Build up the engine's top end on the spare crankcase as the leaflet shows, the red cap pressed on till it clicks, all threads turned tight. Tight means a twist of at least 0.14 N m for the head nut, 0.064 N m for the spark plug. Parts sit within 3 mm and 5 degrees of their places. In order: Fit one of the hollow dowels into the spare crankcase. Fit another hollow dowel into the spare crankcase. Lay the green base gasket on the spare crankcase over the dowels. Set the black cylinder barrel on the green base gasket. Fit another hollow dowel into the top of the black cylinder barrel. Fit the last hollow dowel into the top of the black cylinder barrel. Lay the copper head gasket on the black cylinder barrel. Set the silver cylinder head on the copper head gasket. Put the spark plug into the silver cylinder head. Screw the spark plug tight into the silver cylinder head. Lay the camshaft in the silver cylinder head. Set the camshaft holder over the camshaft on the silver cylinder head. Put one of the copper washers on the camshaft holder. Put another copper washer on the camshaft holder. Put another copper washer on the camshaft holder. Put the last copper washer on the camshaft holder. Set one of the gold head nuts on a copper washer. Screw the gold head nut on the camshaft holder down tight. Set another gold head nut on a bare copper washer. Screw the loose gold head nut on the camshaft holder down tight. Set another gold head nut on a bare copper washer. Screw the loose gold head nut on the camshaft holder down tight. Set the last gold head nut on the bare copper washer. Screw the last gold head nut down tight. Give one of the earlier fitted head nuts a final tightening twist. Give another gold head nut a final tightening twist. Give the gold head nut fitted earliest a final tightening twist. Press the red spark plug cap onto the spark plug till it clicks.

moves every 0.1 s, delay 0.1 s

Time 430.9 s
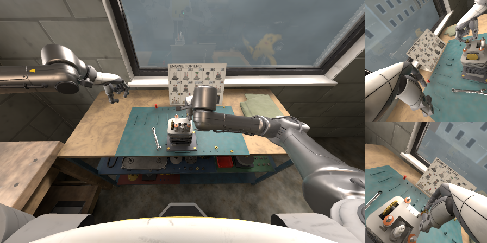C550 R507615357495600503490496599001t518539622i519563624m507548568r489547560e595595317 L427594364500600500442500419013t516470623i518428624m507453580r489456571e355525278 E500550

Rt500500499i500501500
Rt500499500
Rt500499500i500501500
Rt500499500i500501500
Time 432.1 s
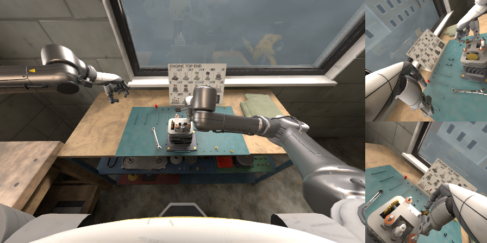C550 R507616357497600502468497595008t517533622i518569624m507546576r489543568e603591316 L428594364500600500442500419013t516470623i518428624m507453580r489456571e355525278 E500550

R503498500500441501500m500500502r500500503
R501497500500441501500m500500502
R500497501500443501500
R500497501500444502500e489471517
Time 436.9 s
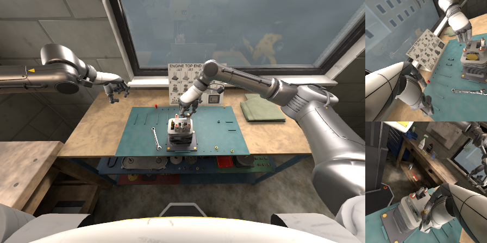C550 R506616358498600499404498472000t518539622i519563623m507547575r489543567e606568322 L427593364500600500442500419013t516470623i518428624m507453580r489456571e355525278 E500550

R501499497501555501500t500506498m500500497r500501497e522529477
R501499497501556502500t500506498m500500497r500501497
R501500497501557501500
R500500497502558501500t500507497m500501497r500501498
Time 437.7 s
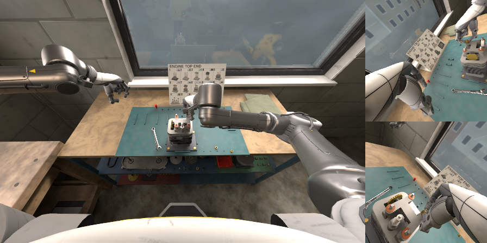C550 R507616358498600503478497598001t518539622i519563623m507548568r489545561e598591318 L427594364500600500442500419013t516470623i518428624m507453580r489456571e355525278 E500550

R501499499500451499500t500499500i500501500
R503499499500442500500i500501500
R502499500500442501500i500501499
R501498500500444502500t500499500i500501500
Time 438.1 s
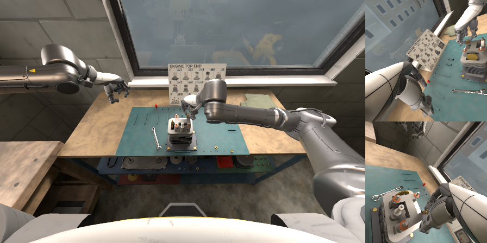C550 R506616358500600502422499563003t517537622i519565624m507547569r489544562e611578316 L427593364500600500442500419013t516470623i518428624m507453580r489456571e355525279 E500550

R501497501499446502500t500497500i500503500
R500497501499446502500i500503500
R499497500499445502500m500500502r500500501
R499497499499443501500t500498500m500500506r500500505
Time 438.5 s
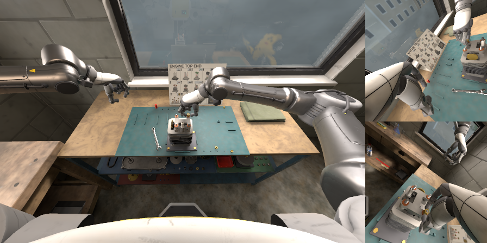C550 R507616358498600501401498488007t517534622i519568623m507547570r489544562e607566322 L427594364500600500442500419013t516470623i518428624m507453580r489456571e355525278 E500550

R499497498499441500500t500502500i500498500m500500510r500499509
R499497498499440500500t501504500i500496500
R499498498498454500500
R500498498499498499500t500504500i500496500m500501502
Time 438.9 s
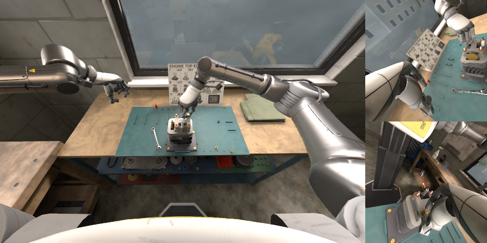C550 R506616358497600498442497418004t517536622i519566623m507546579r489543571e588566331 L427594364500600500442500419013t516470623i518428624m507453580r489456571e355525278 E500550

R502498498500539498500i500498499m500501500
R505499497500557499500t501505498i501495498m500500497r500501497e549501479
R504499498500559501500t500507497i501494497r500500497e549498476
R502499498501557501500t500507497m500500496r500500497e541499477
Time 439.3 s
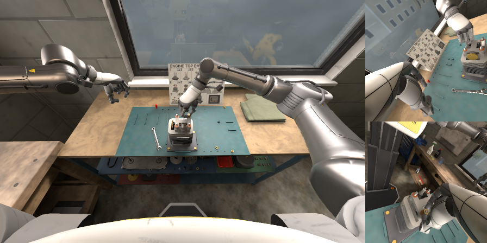C550 R506616358499600499409498458001t518538622i519564623m507547578r489544570e604566324 L428593364500600500442500419013t516470623i518428624m507453580r489456571e355525278 E500550

R501499498501555501500t500506498i501492497m500500497r500500497e532509478
R500499497501555502500t500506498m500500497r500500497e519532479
R500499497501556502500t500506498m500500497r500500497
R501499497501558502500t500507498i501494497m500500497r500501497e489546491
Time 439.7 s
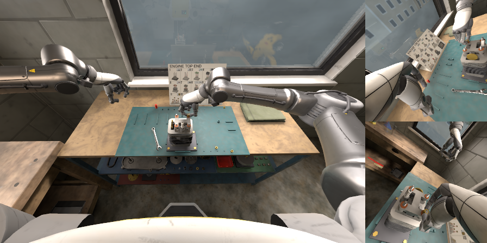C550 R507616358499600500407499537001t518538622i519563623m507547574r489543566e613575316 L427594364500600500442500419013t516470623i518428624m507453580r489456571e355525278 E500550

R500499497502559501500t500507498m500500497r500501497
R500499497502560500500e461532510
R499499498502555500500t500505499i501495498m500500498r500500498e456519516
R499498499501516499500t500502499i500498499m500501500r500500501
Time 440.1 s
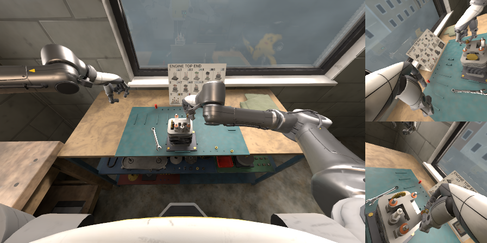C550 R507616358498600502467498594000t518539622i519564623m507547571r489544563e599589318 L427594364500600500442500419013t516470623i518428624m507453580r489456571e355525278 E500550

R500499499501471499500t500499500i500501500m500500501
R502499499500447499500
R503499499500441500500i500501500
R502498500500443502500t500499500i500501500
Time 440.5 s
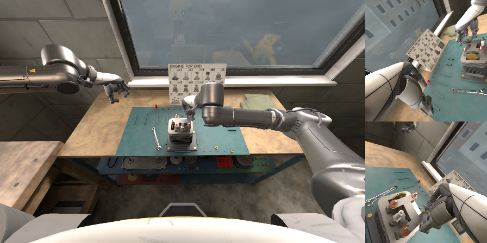C550 R506616357500600502433499574002t518537622i519565623m507547571r489544564e610579316 L427594364500600500442500419013t516470623i518428624m507453580r489456571e355525279 E500550

R501498501499447502500t500497500i500502500e511453507
R500498501499449502500i499503500
R500497501499449501500t500497500m500500501
R500497500499447501500i500501500m500500504r500499504
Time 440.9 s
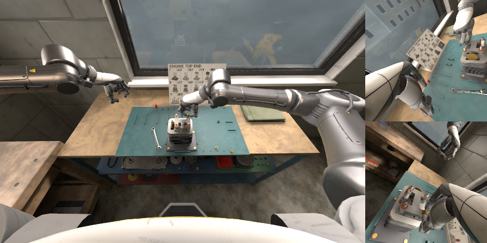C550 R507617358498600501400498505006t517535622i518568623m507547571r489544564e610563321 L427594364500600500442500419013t516470623i518428624m507453580r489456571e355525278 E500550

R499497498499444501500m500500506r500499505
R498497497498450501500t500499500m500500506r500499506
R499497498498471501500m500500505
hold
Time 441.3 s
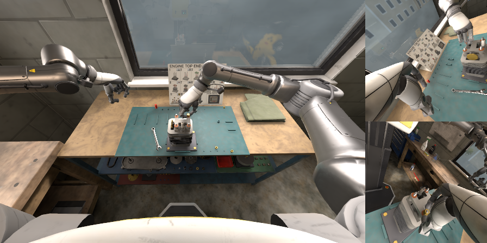C550 R506616358497600498422496438008t517533622i518568623m507547578r489543570e597564328 L427594364500600500442500419013t516470623i518428624m507453580r489456571e355525278 E500550

Rr500500501
hold
hold
R500500499501487499500
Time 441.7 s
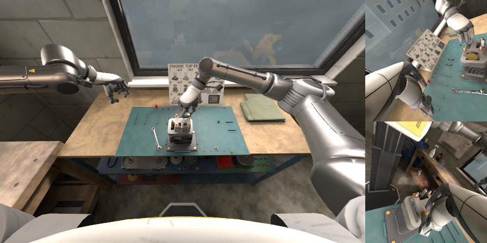C550 R506616358497600498423496436008t517533622i518568623m507547580r489543571e596564328 L427593364500600500442500419013t516470623i518428624m507453580r489456571e355525278 E500550

R500500499501475500500t500503500i500496500
R499499499500470500500t500504500
R500499499500476499500i500496500
R501499499500506499500t500504500i500497500e502497500
